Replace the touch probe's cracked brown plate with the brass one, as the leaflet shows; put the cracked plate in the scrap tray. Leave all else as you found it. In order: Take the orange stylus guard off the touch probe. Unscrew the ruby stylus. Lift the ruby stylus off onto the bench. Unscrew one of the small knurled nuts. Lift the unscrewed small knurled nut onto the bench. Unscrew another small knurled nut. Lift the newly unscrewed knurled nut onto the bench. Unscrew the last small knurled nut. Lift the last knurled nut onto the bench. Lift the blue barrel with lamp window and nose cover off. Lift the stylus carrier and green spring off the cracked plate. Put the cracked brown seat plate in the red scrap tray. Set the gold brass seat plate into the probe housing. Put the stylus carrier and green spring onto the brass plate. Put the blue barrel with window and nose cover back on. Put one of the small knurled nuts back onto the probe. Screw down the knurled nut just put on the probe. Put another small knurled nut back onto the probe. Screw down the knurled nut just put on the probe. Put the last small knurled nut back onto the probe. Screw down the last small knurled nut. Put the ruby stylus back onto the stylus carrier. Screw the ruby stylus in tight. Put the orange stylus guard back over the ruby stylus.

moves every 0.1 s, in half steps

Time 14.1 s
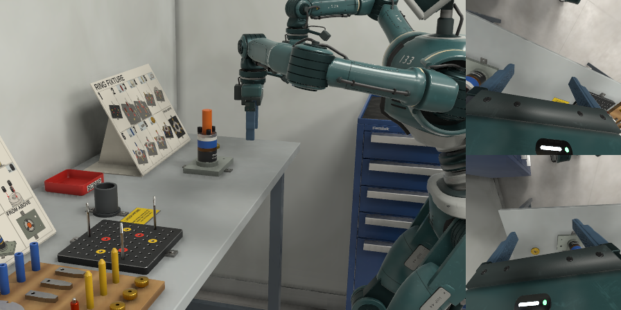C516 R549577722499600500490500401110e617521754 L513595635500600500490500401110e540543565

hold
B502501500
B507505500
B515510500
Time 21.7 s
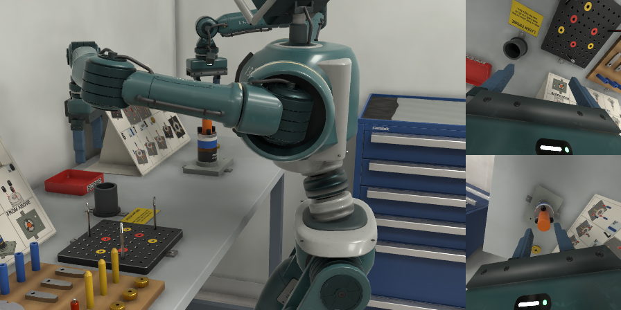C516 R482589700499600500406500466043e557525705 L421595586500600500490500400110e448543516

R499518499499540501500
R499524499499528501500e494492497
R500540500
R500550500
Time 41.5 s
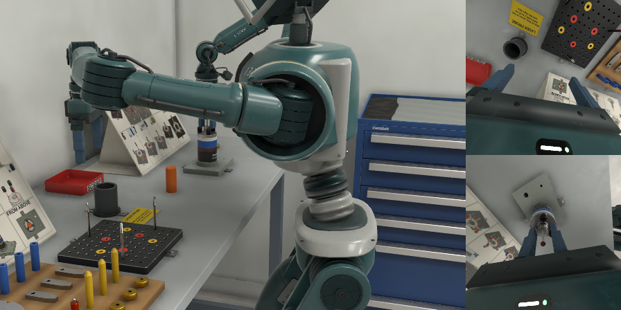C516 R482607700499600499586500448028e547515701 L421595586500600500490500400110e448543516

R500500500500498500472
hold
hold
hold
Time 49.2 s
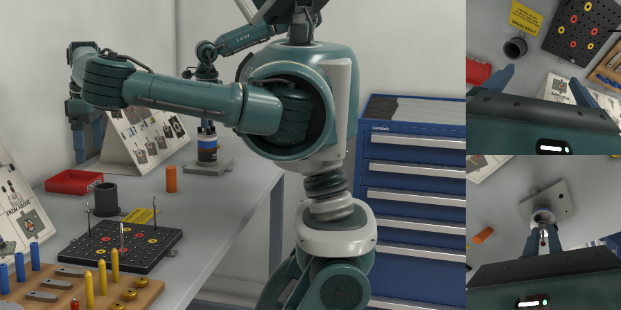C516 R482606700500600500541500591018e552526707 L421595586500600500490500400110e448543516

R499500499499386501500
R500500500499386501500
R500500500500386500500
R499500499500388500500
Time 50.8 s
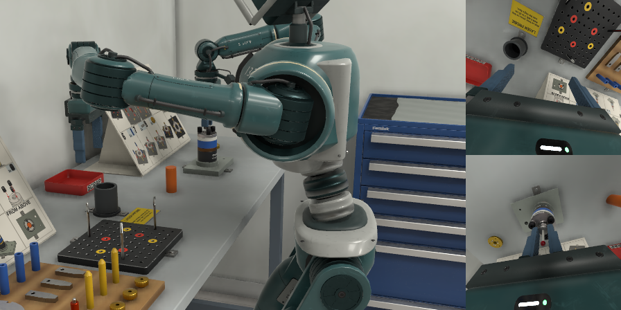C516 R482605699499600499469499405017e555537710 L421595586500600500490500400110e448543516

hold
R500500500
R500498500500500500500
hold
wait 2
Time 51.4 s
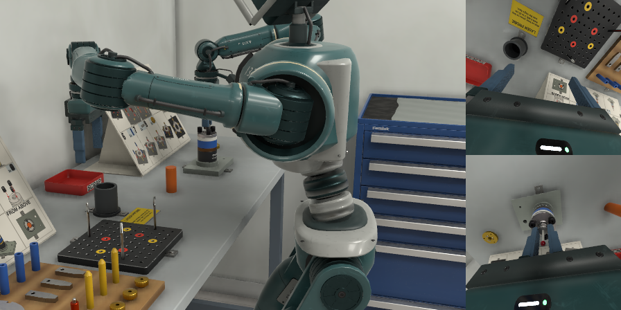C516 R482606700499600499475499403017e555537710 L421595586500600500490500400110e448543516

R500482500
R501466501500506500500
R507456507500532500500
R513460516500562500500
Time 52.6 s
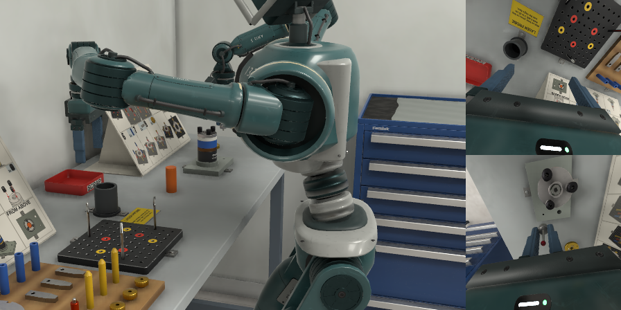C516 R494610714499600500405499531018e562524703 L421595586500600500490500400110e448543516

R503560503501602499500
R500560500500602500500
R500560500501602501500
R500558500501592501500
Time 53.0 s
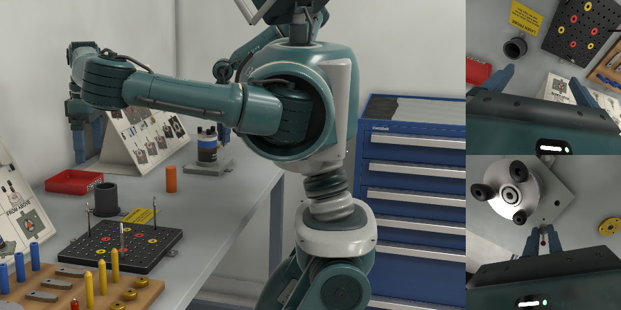C516 R494623714499600500451500587018e556525705 L421595586500600500490500400110e448543516

R500552497500558500500
R501542499500522500500
R500524500
R500508500
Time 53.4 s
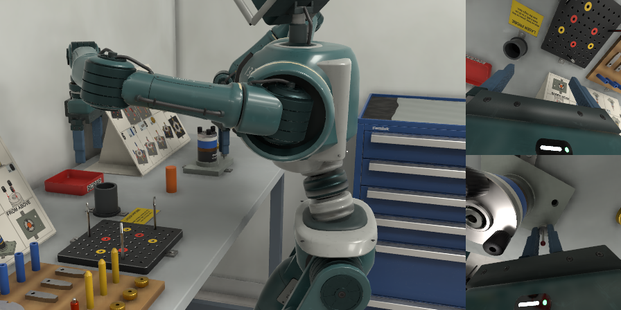C516 R494630714499600500467500594017e553528708 L421595586500600500490500400110e448543516

R500500500500500500500
hold
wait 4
R500504500
R500510500
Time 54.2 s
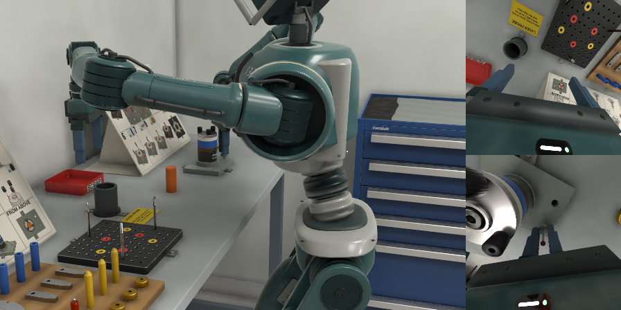C516 R494631714499600500467500594018e552529708 L421595586500600500490500400110e448543516

R500512500
R500500500
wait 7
R501500501
R501502501
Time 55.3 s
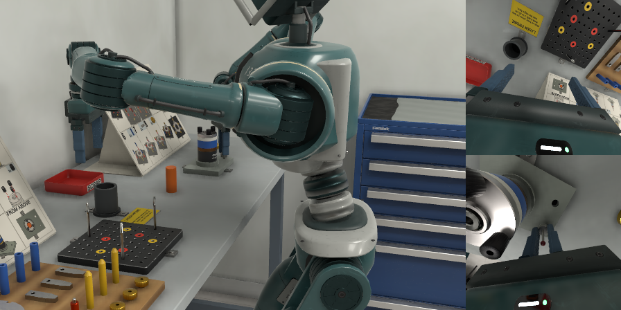C516 R494631714499600500467500594017e552529708 L421595586500600500490500400110e448543516

R500506500
R500512500
R500516500
R500500500
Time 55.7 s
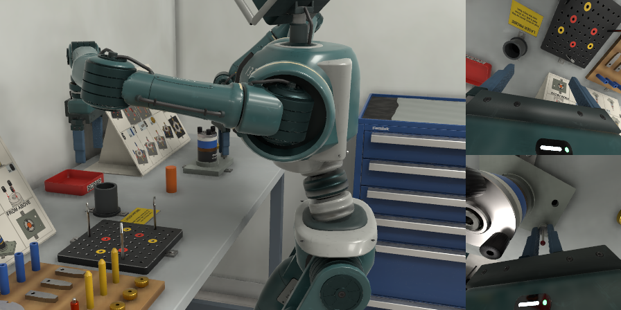C516 R494631714499600500467500594017e552529708 L421595586500600500490500400110e448543516

hold
hold
hold
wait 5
R500506500
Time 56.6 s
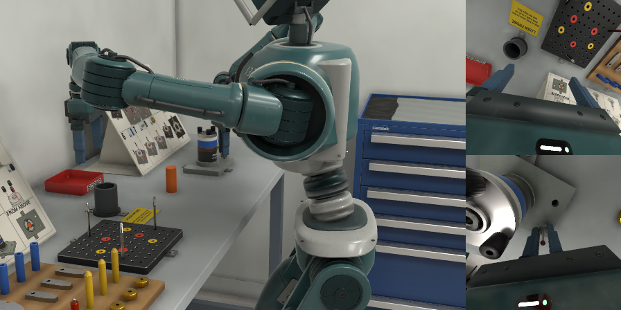C516 R494631714499600500467500594017e552529708 L421595586500600500490500400110e448543516

R500510500
R500514500
R500518500
R500502500
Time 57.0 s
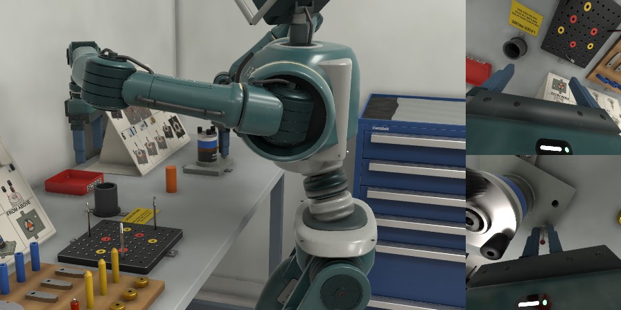C516 R494631714499600500467500594017e552529708 L421595586500600500490500400110e448543516

hold
hold
R500500500
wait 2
R500502500
R500504500
R500506500
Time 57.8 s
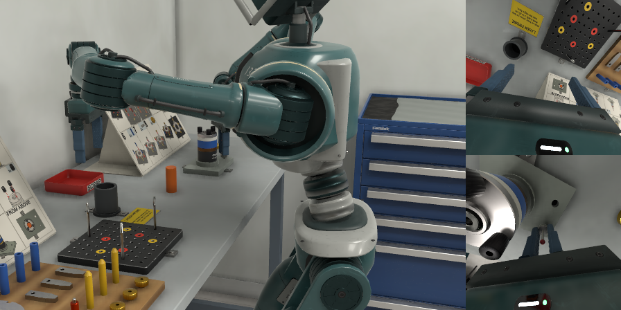C516 R494631714499600500467500594017e552529708 L421595586500600500490500400110e448543516

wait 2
R500508500
hold
R501506501
R503506500
R501506499
R500506497
R499508499
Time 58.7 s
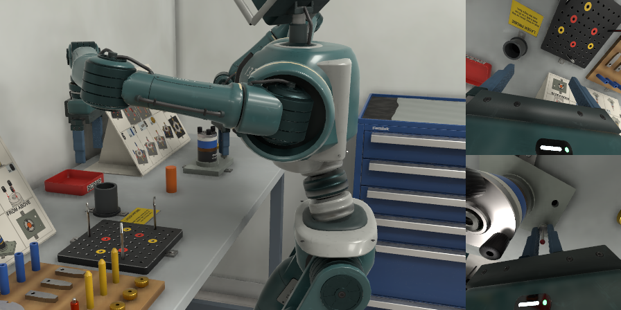C516 R494631714499600500467500594017e552529708 L421595586500600500490500400110e448543516

hold
R500506500
R499506501
R500506503
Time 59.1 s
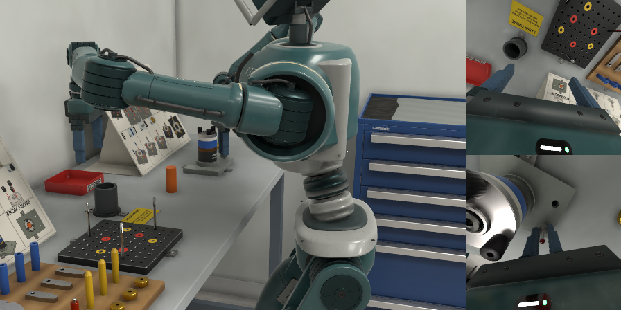C516 R494631714499600500467500594017e552529708 L421595586500600500490500400110e448543516

R501506504
R504506504
hold
R506506506
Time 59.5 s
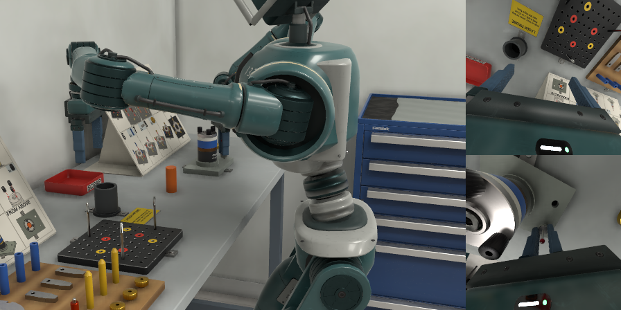C516 R494631714499600499467500594017e552529708 L421595586500600500490500400110e448543516

R507508504
R507506501
R506506497
hold
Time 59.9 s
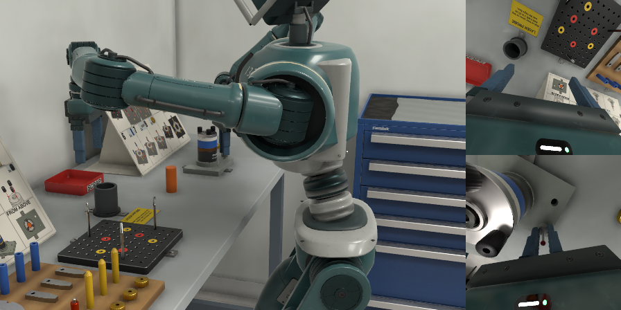C516 R495631714499600500467500594017e552528708 L421595586500600500490500400110e448543516

R500508494
R500508492
R497508491
R497506491
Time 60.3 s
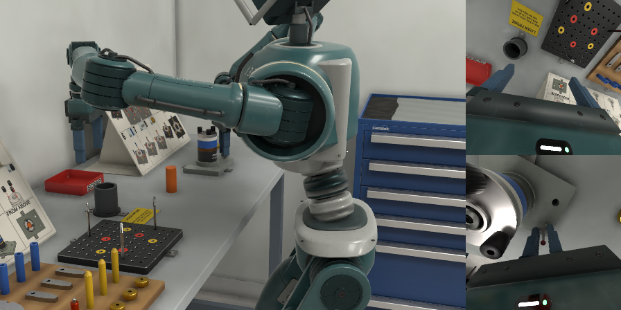C516 R494631713499600501467499594017e552529708 L421595586500600500490500400110e448543516

R496506493
R496508496
R500508497
hold
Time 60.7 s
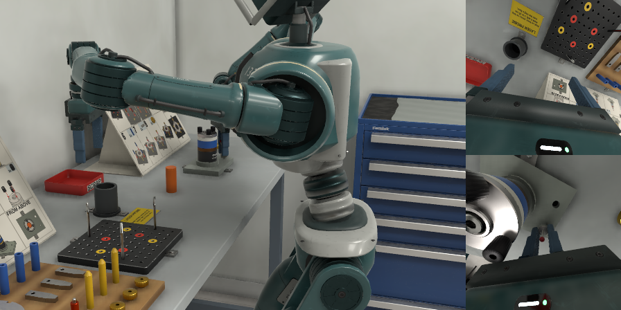C516 R494631713499600500467499594018e552529708 L421595586500600500490500400110e448543516

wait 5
R501506499
hold
hold
R500508500
R499508501
R497506503
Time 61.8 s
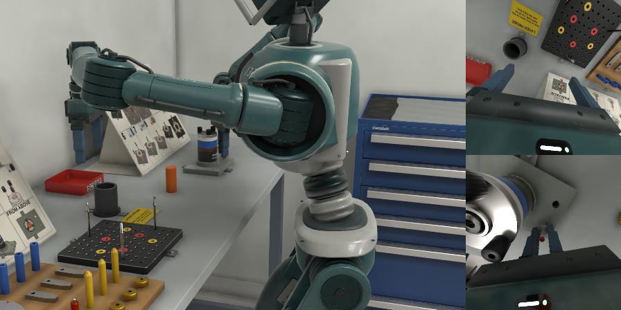C516 R494631713499600500467500594018e552529708 L421595586500600500490500400110e448543516

R499506504
R499506507
hold
R503506503
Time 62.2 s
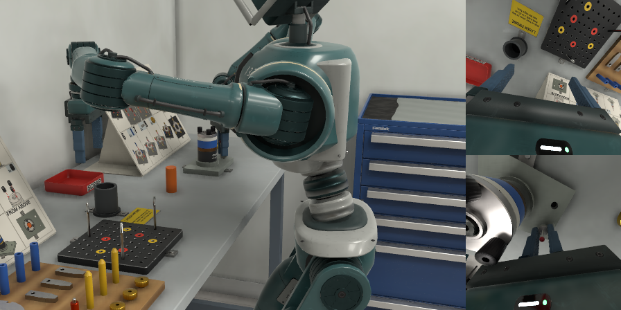C516 R493632714499600499467500594018e552530708 L421595586500600500490500400110e448543516

R504504504
R504504504
R503506503
R503508500500500500500
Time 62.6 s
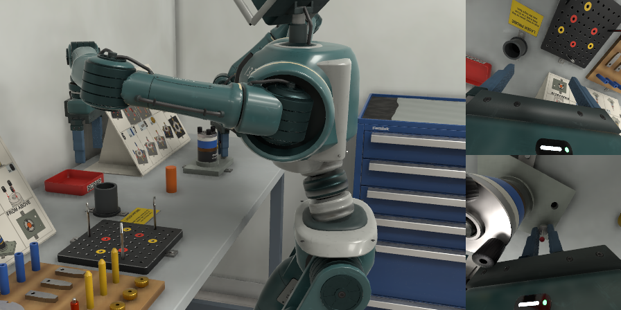C516 R493632714499600499467500594018e551530708 L421595586500600500490500400110e448543516

R503508500
R501510499497500500500
hold
R500512500
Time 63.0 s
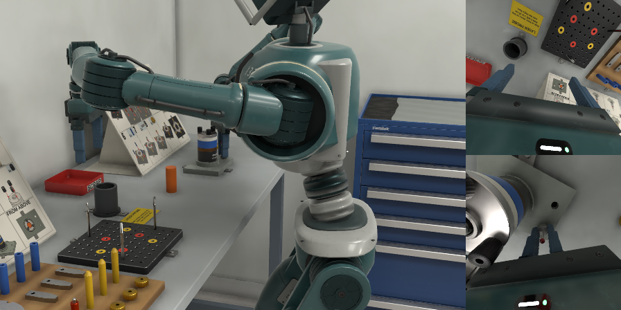C516 R494633714498600498467501594018e552530709 L421595586500600500490500400110e448543516

hold
R499512499499500501500
R499512499
R500512497
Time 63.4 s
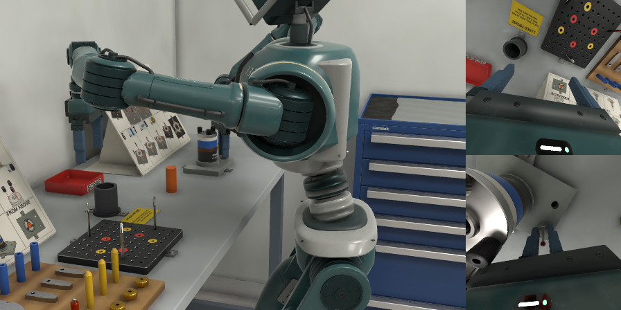C516 R494633714497600498467501594018e552530709 L421595586500600500490500400110e448543516

hold
R499502501
hold
R499502501500500500500
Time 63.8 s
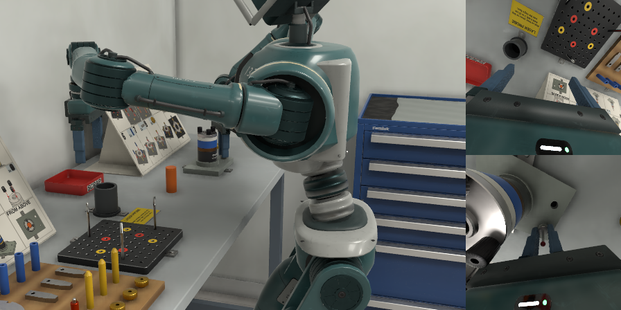C516 R494633714498600498467501594018e552530708 L421595586500600500490500400110e448543516

hold
hold
R499502499500500500510
hold
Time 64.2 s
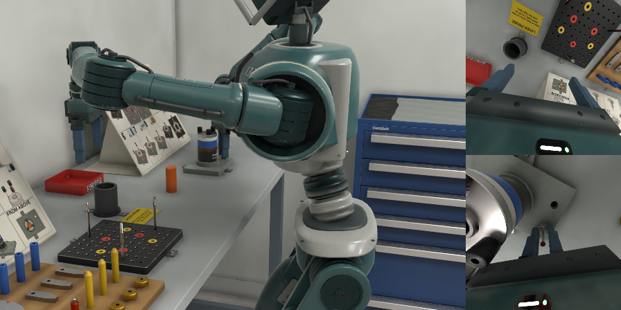C516 R494633714498600498467501594022e552530708 L421595586500600500490500400110e448543516

hold
R500500500
R500496500
R501482501
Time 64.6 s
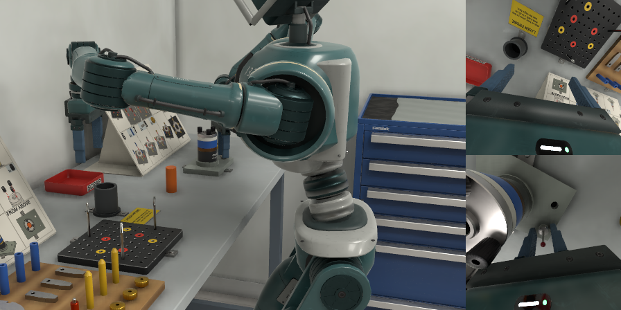C516 R494633714498600498467501594028e552530708 L421595586500600500490500400110e448543516

R500464500
R500450500
R500444500501504499500
R500442503501520499500
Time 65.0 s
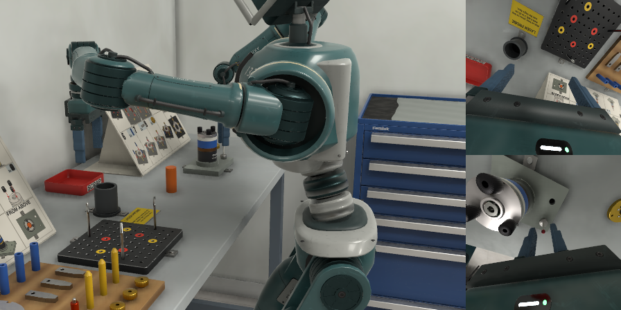C516 R494622714498600499469500595028e555525705 L421595586500600500490500400110e448543516

R501444501500542500500
R501448501500570500500
R500450500500594497494
R494452497500606497500
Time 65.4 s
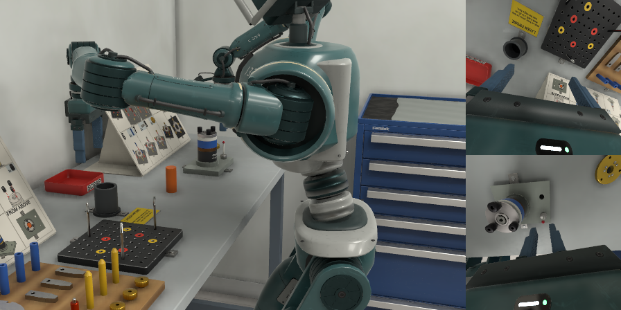C516 R494611714498600500524501597022e557518701 L421595586500600500490500400110e448543516

R489454494500608500500
R483460489500608500500
R476464481499608499500
R469472477499608499500
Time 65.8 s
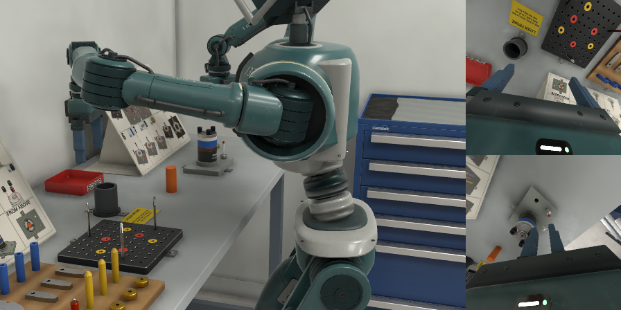C516 R490602711499600500586501551022e553509696 L421595586500600500490500400110e448543516

R466478474501608499500e468480490
R463486471501606499500e477496503
R463492471500608500500e477504508
R462500473500608500500e467498504
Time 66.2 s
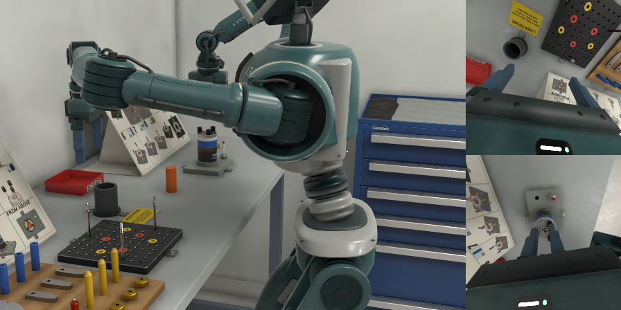C516 R482599705499600500597501475022e546506695 L421595586500600500490500400110e448543516

R462508473500606500500e462498504
R473524479500598500500e456494498
R485540487499582501500e452490494
R493542493499550501500e462496498
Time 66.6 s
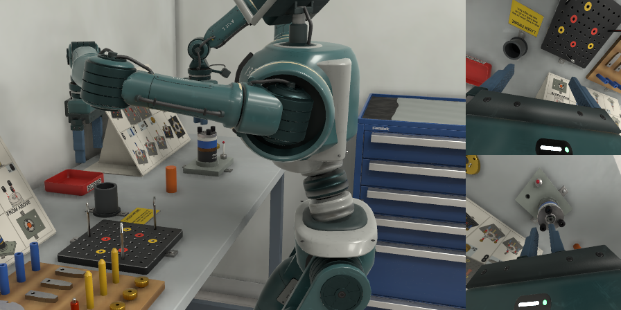C516 R477605701500600500562500422022e537505694 L421595586500600500490500400110e448543516

R497534497e477506505
R499520499e490508507
R500508500500500500478
hold
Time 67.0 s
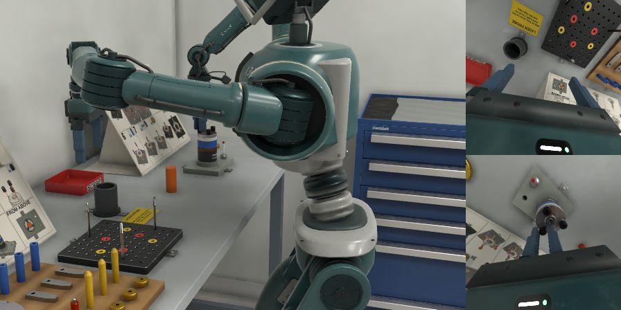C516 R476609701499600500559500419014e533506695 L421595586500600500490500400110e448543516

hold
hold
hold
hold
R501500499500454500500
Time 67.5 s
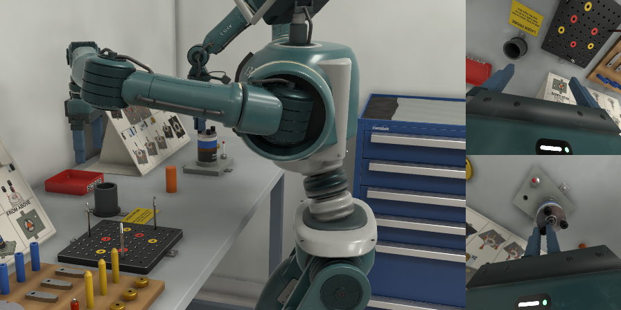C516 R476609701499600500561500421013e533506695 L421595586500600500490500400110e448543516

R501500499500408500500
R501500499500388500500
R501500499500388500500
R501500499500388500500
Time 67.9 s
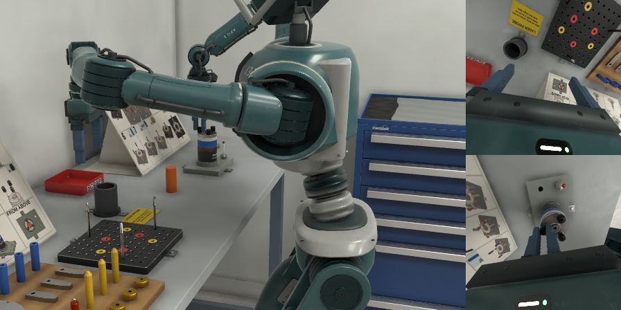C516 R476609701499600500599501489013e539512701 L421595586500600500490500400110e448543516

R501500499500388500500
R501500499500388500500
R501500499500390500500
R501500499499388499500
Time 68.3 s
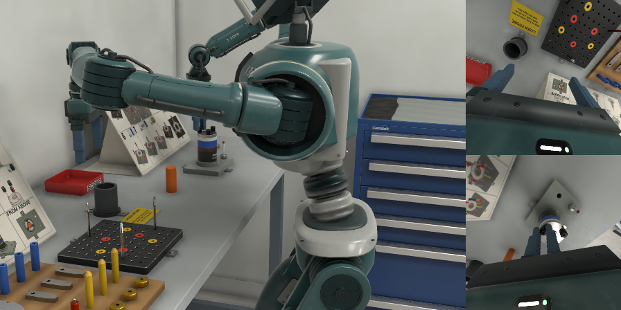C516 R476609701499600500577501564013e543519705 L421595586500600500490500400110e448543516

R501500499499388499500
R501500499500388500500
R501500499500390500500
R500500500500390500500
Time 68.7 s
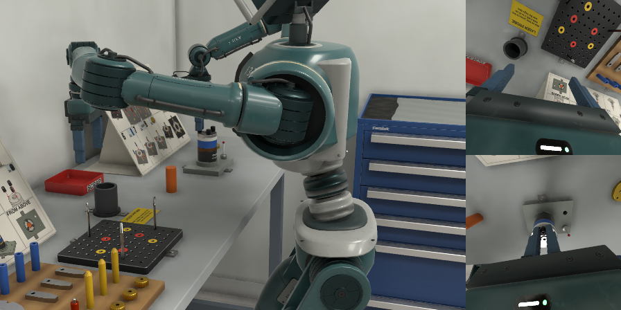C516 R476609701499600500506500600013e546525707 L421595586500600500490500400110e448543516

R500500500499390499500
R500500500499390499500
R500500500500388500500
R500500500500388500500
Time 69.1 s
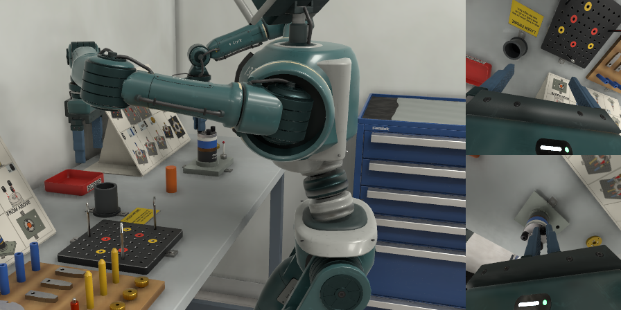C516 R476609701499600500431499573012e547530709 L421595586500600500490500400110e448543516

R500500500500388500500
R500500500500390500500
R500500500500390500500
R500500500500388500500
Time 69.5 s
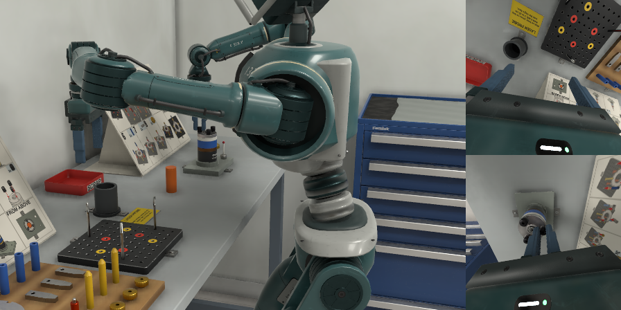C516 R477609701499600500400499501012e548533710 L421595586500600500490500400110e448543516

R500500500500390500500
R500500500500390500500
R500500500500388500500
R500500500500388500500
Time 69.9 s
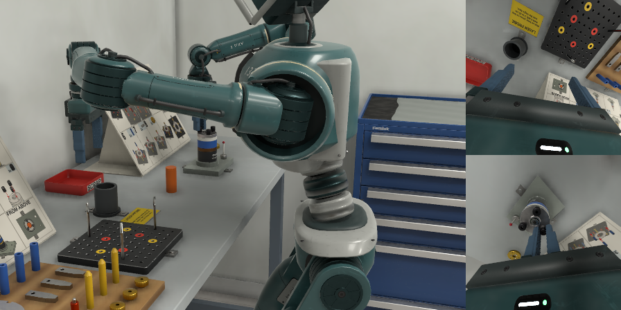C516 R477609701499600500431499427012e549535711 L421595586500600500490500400110e448543516

R500500500500396500510
R500500500500434500500
hold
hold
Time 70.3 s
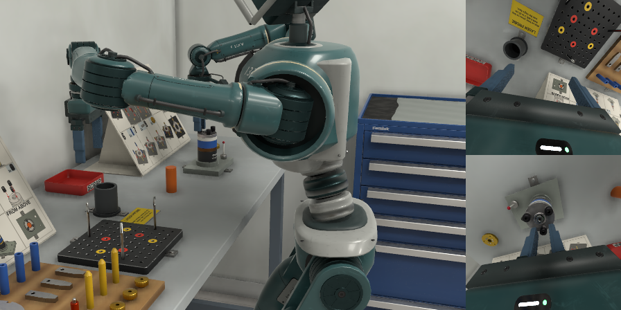C516 R477609701499600500464499407022e549536711 L421595586500600500490500400110e448543516

R500500500500508500500
R500500500500546500500
R500498500500588500500
R500498500500610500500
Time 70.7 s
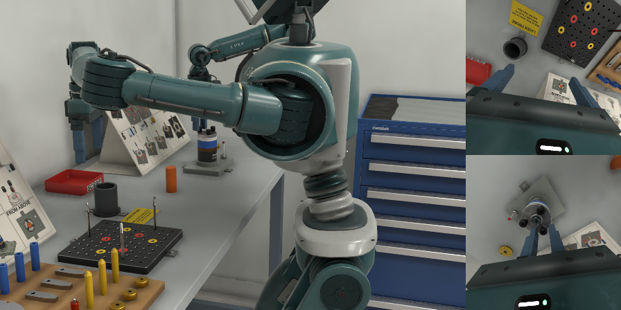C516 R477609701499600500429499430022e549535711 L421595586500600500490500400110e448543516

R500500500500614500500
R500502500500614500500
R500500500500612500500
R500500500500612500500
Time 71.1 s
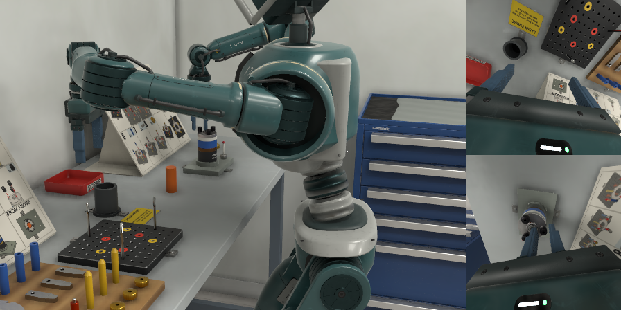C516 R477609701499600500400499505022e548533710 L421595586500600500490500400110e448543516

R500500500500614500500
R500500500500614500500
R500500500500614500500
R500500500500612500500
